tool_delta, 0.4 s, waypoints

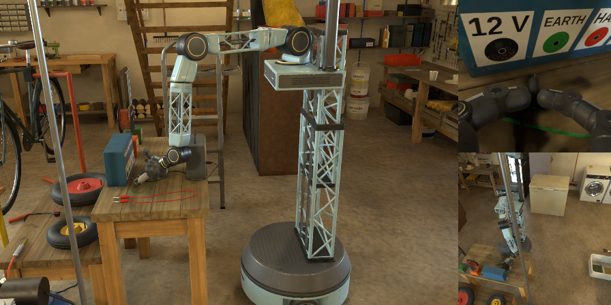R -441 821 1822, -76 55 34, 31 -15 94, 6, tips 0 -16 158, 30 118 163, 0 13 161, -30 122 159. Base. Camera 833, -1 36 93, 100 2 0

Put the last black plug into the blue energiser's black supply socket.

R502501497502501499494t500507496i500499500m500488493r500495504 B500500500
